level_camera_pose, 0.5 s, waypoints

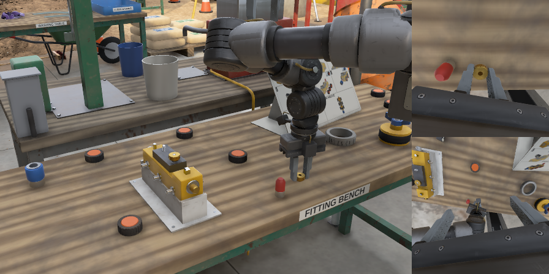R 149 200 1151, 0 100 0, 60 0 80, 110. L 247 586 1001, 1 100 1, 96 -1 29, 26. Base. Camera 1448, -1 42 91, 100 1 0
R537550538500600500560500580110 L562646500501600501596499529026 B500500500

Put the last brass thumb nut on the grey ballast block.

L554627501508599508561489578000
